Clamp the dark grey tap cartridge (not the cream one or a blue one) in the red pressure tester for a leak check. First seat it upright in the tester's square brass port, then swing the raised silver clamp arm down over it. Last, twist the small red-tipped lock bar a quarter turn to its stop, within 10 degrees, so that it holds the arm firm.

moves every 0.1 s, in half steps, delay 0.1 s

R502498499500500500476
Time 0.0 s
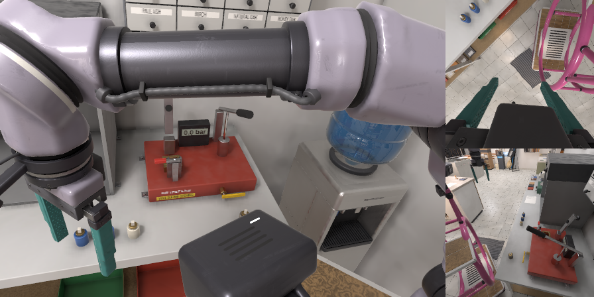C535 R465590310500600500587500450080e562524311

R508504510502498499500
R520514524502494499500
R535526547504490500500
R552538568506486500500
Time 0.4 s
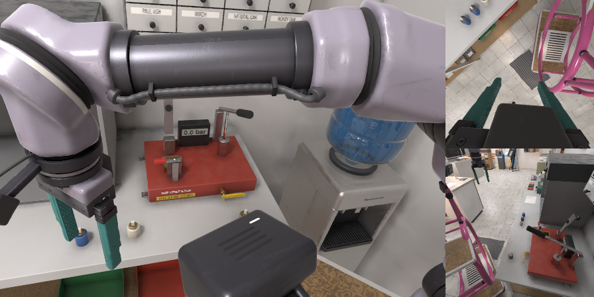C535 R468593315500600502589501454056e565521312

R565546584508482499500
R570552593510480498500
R571552595510478498500
R571552595510478498500
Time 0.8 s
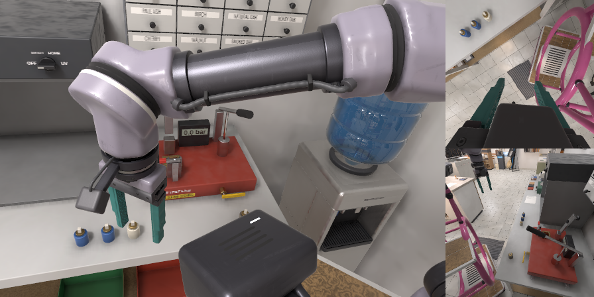C535 R482604334500600508594502467056e575516317

R571552595510478498500
R571552595513480499500
R571552595513480499500
R571552595510478498500
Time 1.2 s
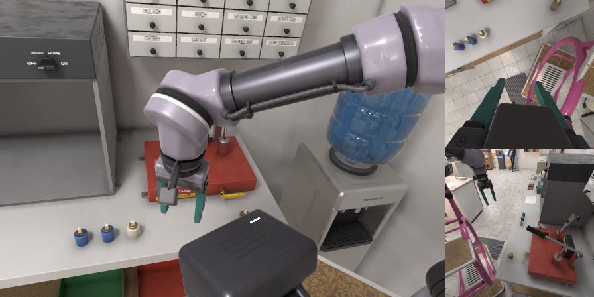C535 R497615354499599515598504482056e583513321

R571554595510478498500
R569552596510480498500
R570552593510480498500e512498515
R571552595510480498500
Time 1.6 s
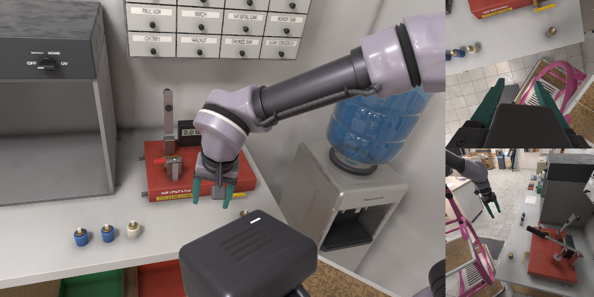C535 R511627374497598521600503497056e587512325

R570552593510478498500
R569552596510480498500
R568552594511480500500
R568552594511480500500
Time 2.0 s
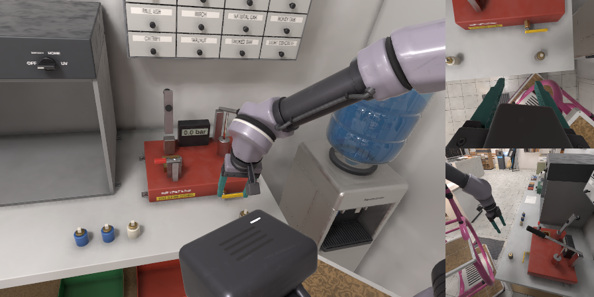C535 R526638393494596527599502512056e588513332

R564554589510480498500
R557560581510482498500
R542568563508488499500
R523576543504492500500
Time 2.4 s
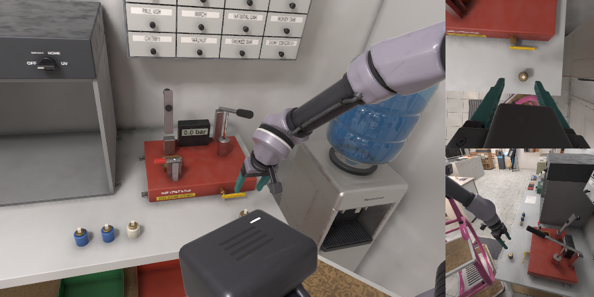C535 R538651410492594532597500524056e584516342

R507574525
R503560514
R500536504
hold
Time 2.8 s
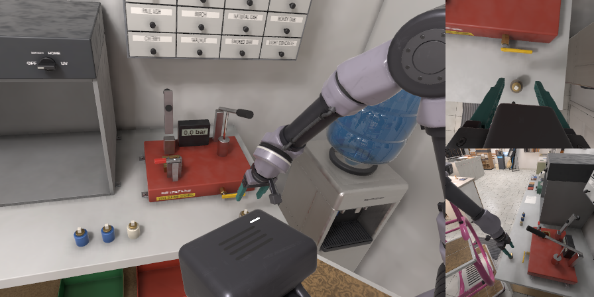C535 R539664414491594533597500526056e576523349

R499500498
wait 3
R499498498
R499496496
hold
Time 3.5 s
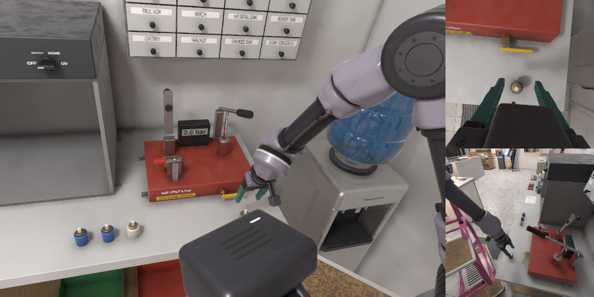C535 R538664414491594533597500526056e576523349

hold
hold
R500512489
R501526480
R500536478
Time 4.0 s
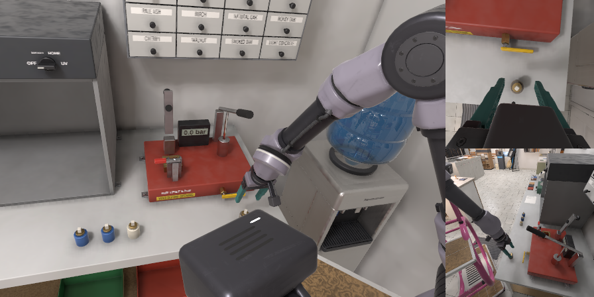C535 R539665413491594533597500526056e573524349

R500538483
R500538489
R499536496
R499534498
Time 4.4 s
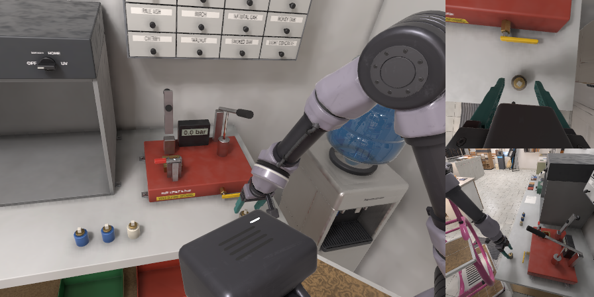C535 R538673410491594533597500526056e566529349

R499530498
R502516499
hold
hold
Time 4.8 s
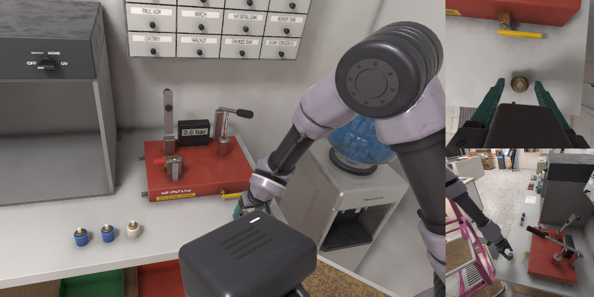C535 R538679410491594533597500526056e563532350

R499498498502500499460
R499498498500500500460
R499498496500500500460
hold
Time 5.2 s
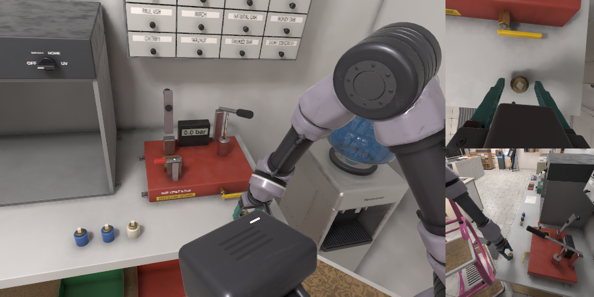C535 R538679410491594533597500526056e562532350

R499498498500500500460
R500498500500500500490
R500498500500500500490
R501498497500500500490
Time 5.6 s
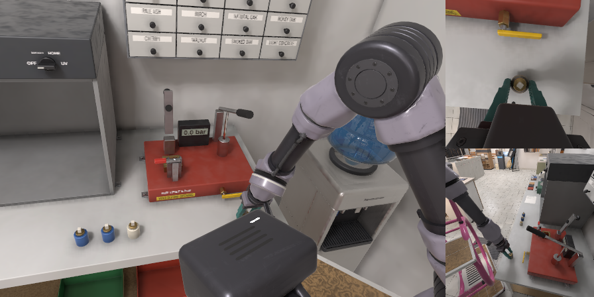C535 R538679410491594533597500526033e562532350

R501498497
hold
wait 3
R499478498
R499452498
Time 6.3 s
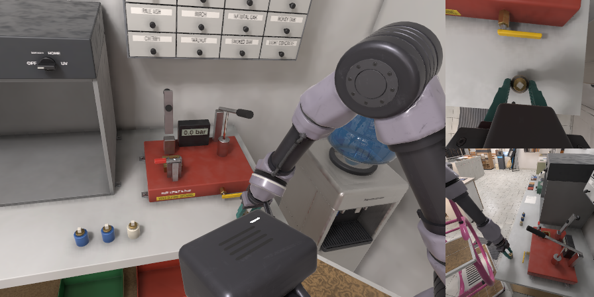C535 R538677410491594533597500526033e563531350

R500420500
R500398500
R487386501
R472388504
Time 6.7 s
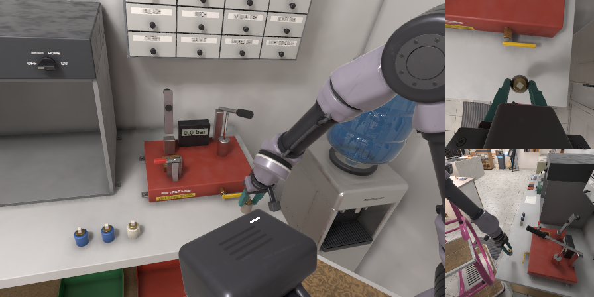C535 R537658410491594533597501526033e579520344

R446398510
R424408519
R404426528
R396444542
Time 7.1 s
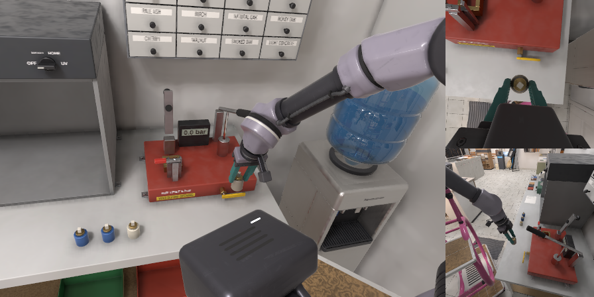C535 R523639414491594533597500526033e583517342

R395462555
R398472569
R402484579
R406490583
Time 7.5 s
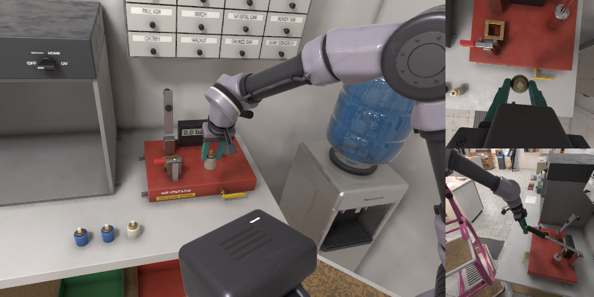C535 R502633428492594532597500526033e571526351

R409496586
R411498586
R413502587
R418506581
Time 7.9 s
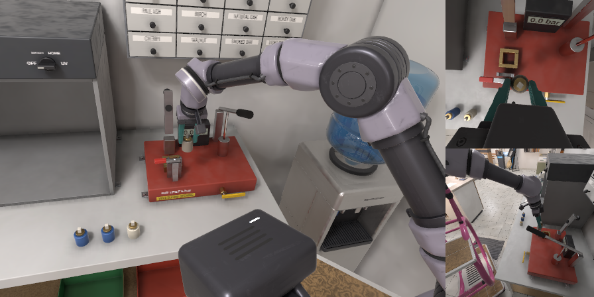C535 R483633446492594532597500526033e558544365

R439528560
R463548538
R483552517
R495544504
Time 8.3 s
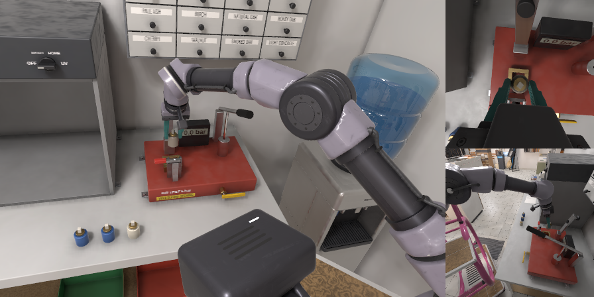C535 R474642456491594532597500526033e551559372

R501522497
hold
R501498497
hold
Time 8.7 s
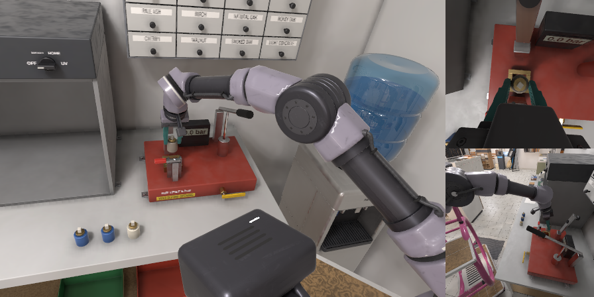C535 R474646456491594533597500526033e550560373

hold
hold
hold
R503494497
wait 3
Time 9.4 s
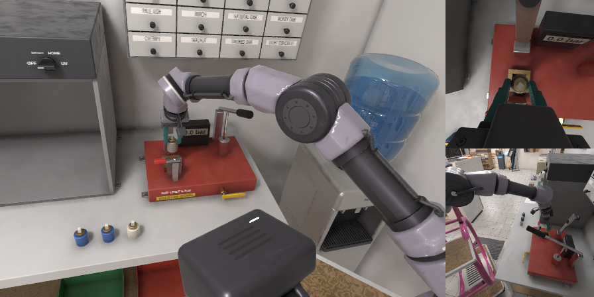C535 R474646456491594533597500526033e550560373

R501514497
R501530497
R503540497
R501536497
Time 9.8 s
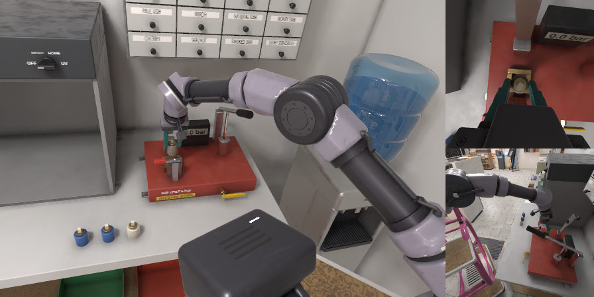C535 R474651456491594533597500526033e549561373

R502534495
R501532497
R501530497
R501528497
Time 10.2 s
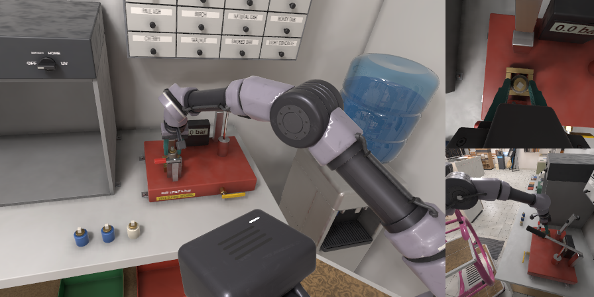C535 R474659456491594533597500526033e548564374

R501526497
R501524497502500499515
R501514497
R500504496500500500500
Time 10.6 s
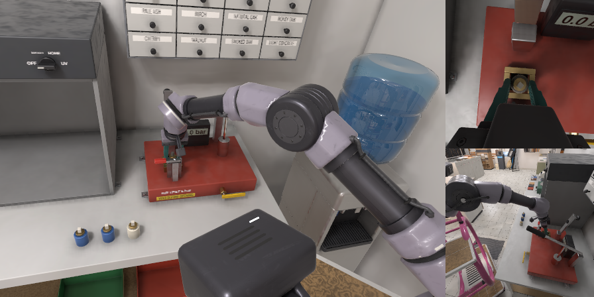C535 R474663456491594533597500526033e547566374

R501500497
hold
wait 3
R501474497
R500450500503500501500
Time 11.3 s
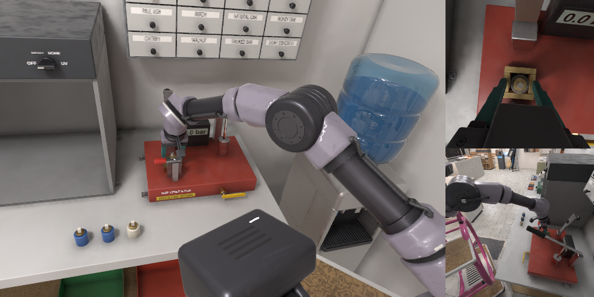C535 R474664455491594533597500526048e547566375

R498420511510500503500
R494404524521500505500
R488394541534500510500
R484398553546500512500
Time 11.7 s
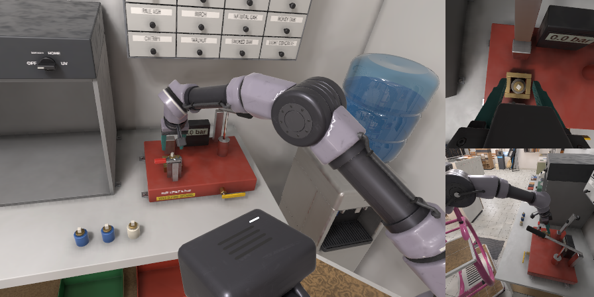C535 R473647459489590542597500526048e549558369

R485402561550500513500
R482406558550500513500
R486412557546500512500
R486428553536500510500
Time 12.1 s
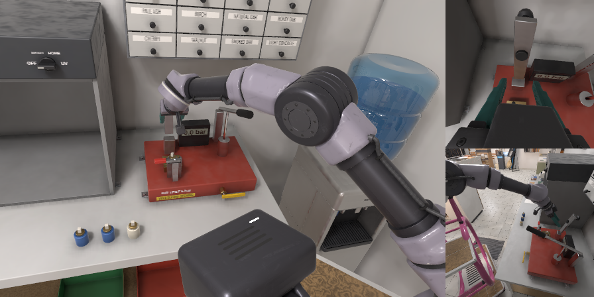C535 R470628472481570569597500526048e545554360

R487448550524500506500
R488464547514500503500
R489476543
R490484536503500501479
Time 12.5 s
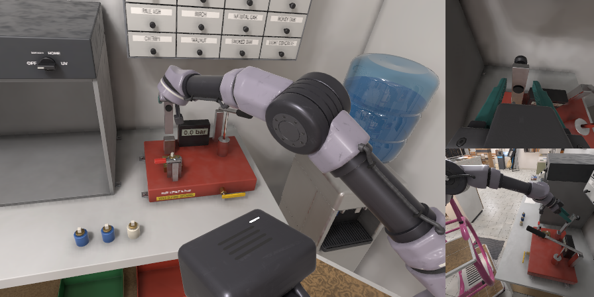C535 R467618482479558579597500526048e544559363

R495490521
hold
hold
hold
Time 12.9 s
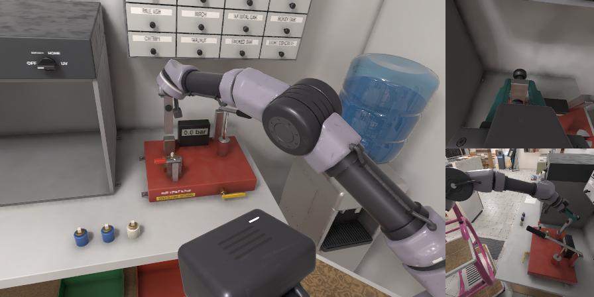C535 R466617486479558579597500526030e544561366

hold
R507494480495500498497
R512496459486500497500
R520500435476500494500
R525508420471500492500
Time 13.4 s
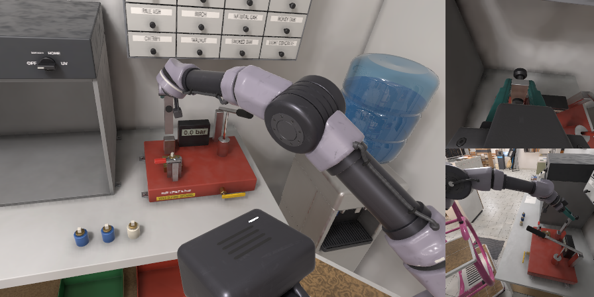C535 R467617482479562575596500526030e547556364

R526520413466500490500
R526530413464500490508
R525540420466502490500
R521548427469502491506
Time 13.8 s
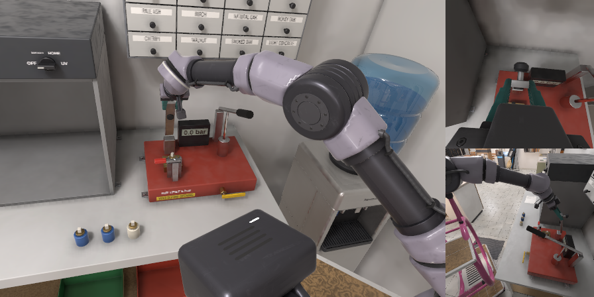C535 R472622465484579559596500526030e551549362

R517550444469500493500
R514552458474500493508
R511556468476500492500
R509560473476500492506
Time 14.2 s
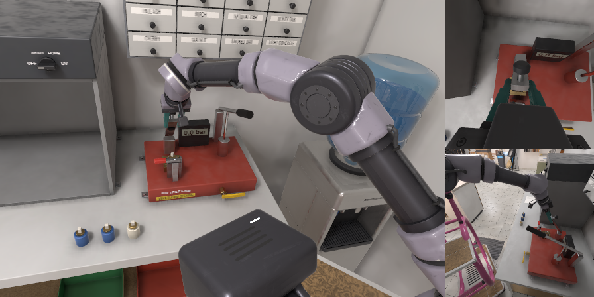C535 R475631454488589543596500526030e552550365

R507560480476500494508
R506558487476500494500
R503560492479500495500
R503560497483500494506
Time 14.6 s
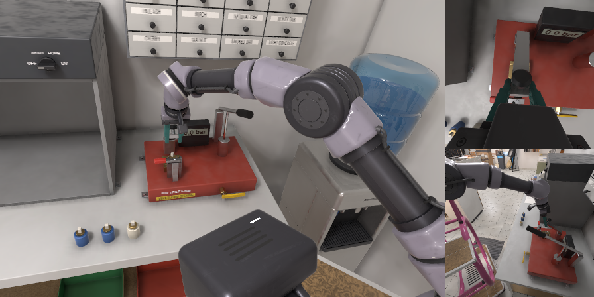C535 R476642449492596528597500526030e551557371

R503562501490500497507
R503560501
R501548502
R500538504500500500512
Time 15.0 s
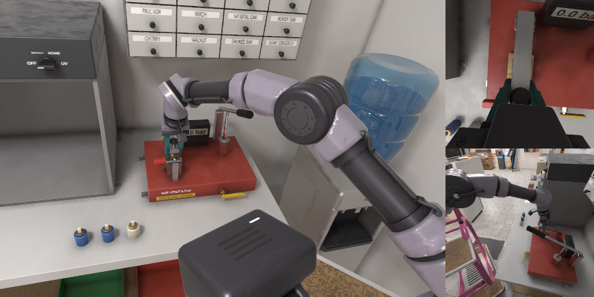C535 R476655448494597522597500526030e549562374

R500522506
hold
hold
hold
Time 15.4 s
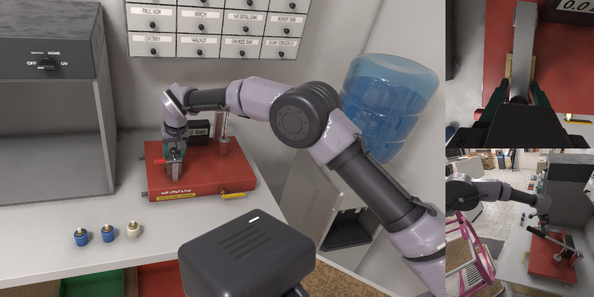C535 R476659449494598521597500526042e549564375

hold
R502476495500504500500
R502452493500508500500
R502424489499514503500
R503416486497522503494
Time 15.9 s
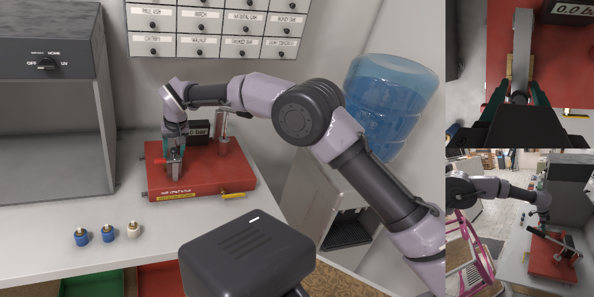C535 R476651448495598521598501521042e550561373

R497426482493540505500
R491454476488556507500
R485478473486564508500
R487492477488566507500
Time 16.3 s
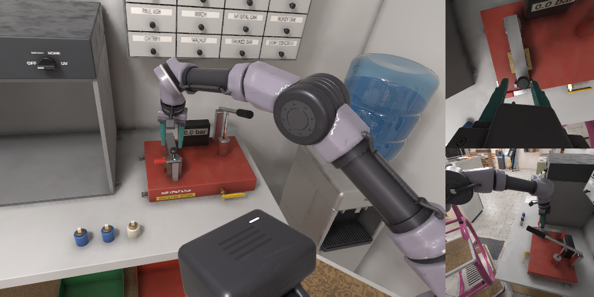C535 R475640444497599516599505485036e548560370

R484500476488568507500
R484502474486568508500
R484502476486568508500
R484504476488566507500
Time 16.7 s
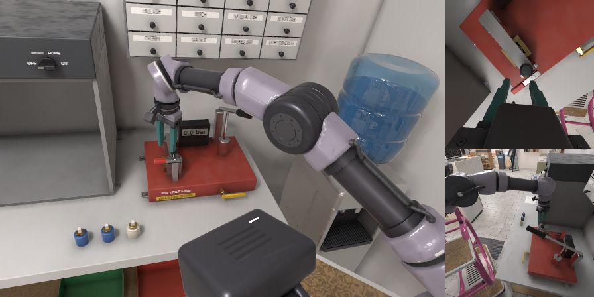C535 R471641440498600507580506440036e544566370

R484508476488566507500
R482514477486566508500
R486526482488560507500
R491536487491550505500
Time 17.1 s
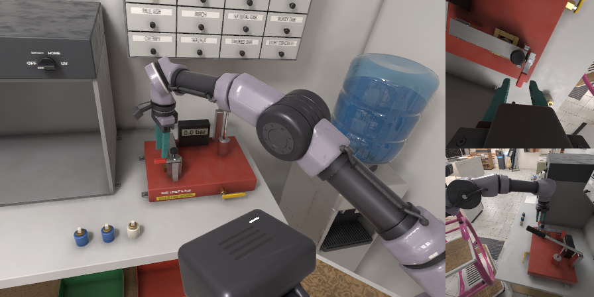C535 R468644436495600500544502410036e542569370

R496540491493536505500
R500534496495524504473
R501520497
R501506497
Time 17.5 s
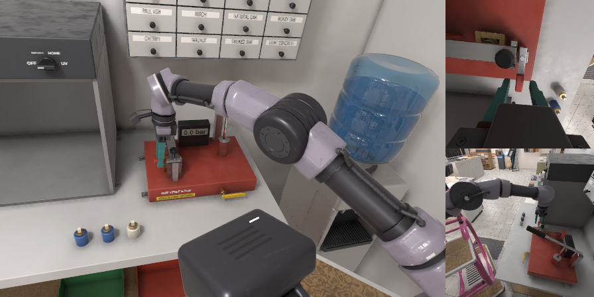C535 R467652435492600497526499403036e542571371

hold
hold
hold
hold
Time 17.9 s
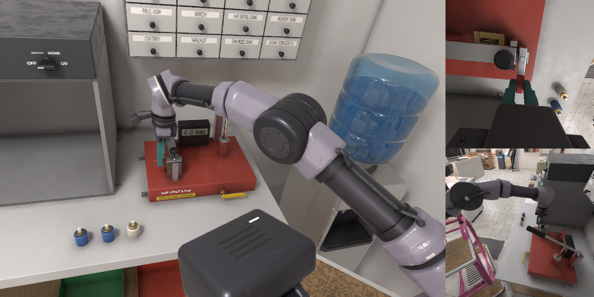C535 R467652435492600498527500404014e542571371

R503496497500502500495
hold
hold
R505496492500486500500
R507496484500470500500
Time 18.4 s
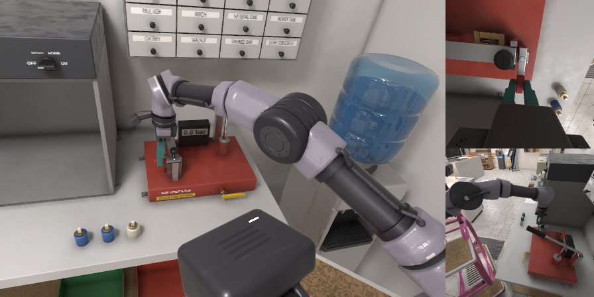C535 R467652434492600497530500405014e542570371

R511496479500454500500
R516496475500442500500
R520496473500434500500
R522496474500432500500
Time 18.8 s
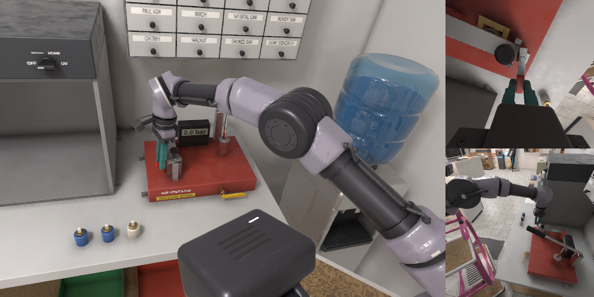C535 R469652430493600495564500423014e544566370

R526496477499434498500
R527496481499434498500
R530496482500432500500
R531496486500432500500
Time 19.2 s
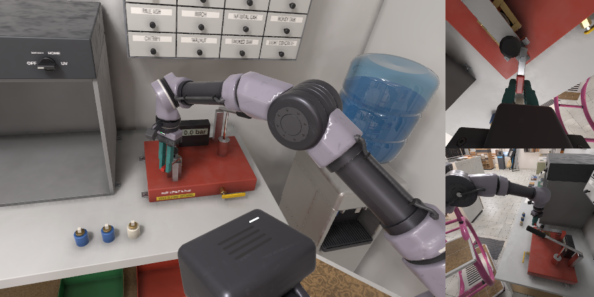C535 R474652427496600492592500462014e548561371

R532496490500434500500
R531496492499436498500
R528496496499442498500
R523496498500452500500
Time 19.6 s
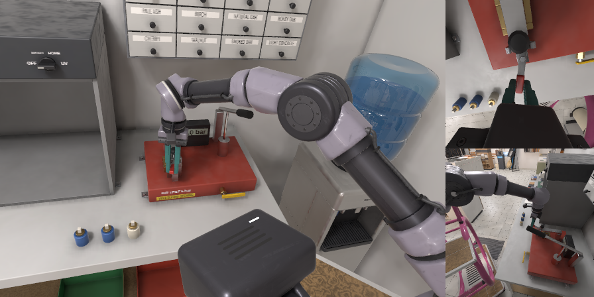C535 R480652426500600492600500506014e552558373

R519496499500462500500
R516496498500470500500
R510496498500482500500
hold
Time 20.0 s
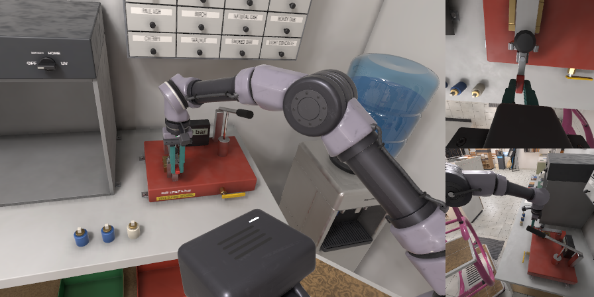C535 R482652426502600492596500527014e554557374

hold
R505496496500498500522
hold
hold
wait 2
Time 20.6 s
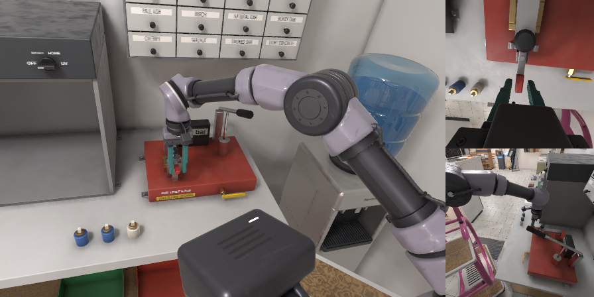C535 R483652426502600492596500527036e554557374

R499498498
R499496498
R500480500
R501460497500500500540
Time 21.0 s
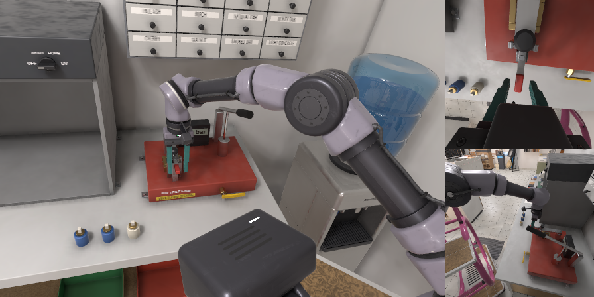C535 R483651426502600492596500528036e554557374

R503438490500500500540
R507422478500500500540
R512414463500500500540
R514420454500500500540
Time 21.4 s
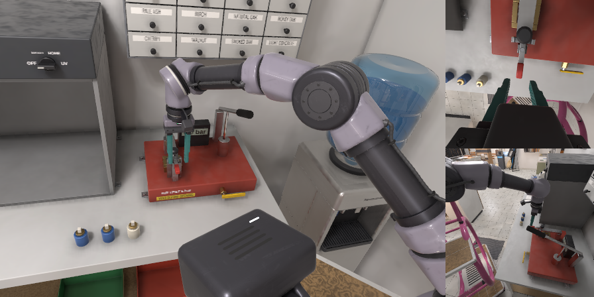C535 R484636422502600492596500528060e557549370

R512436459499500498521
R508456471
R505478485
R503490492500500500500
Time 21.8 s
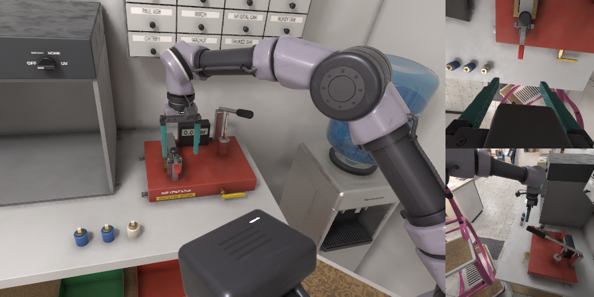C535 R485627416503600492596500528080e560542365

hold
hold
hold
hold
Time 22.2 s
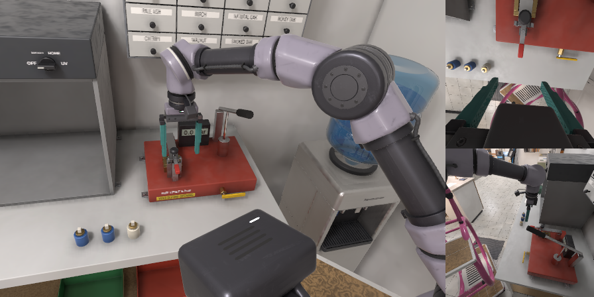C535 R485627416503600492596500528080e560542365

hold
hold
hold
hold
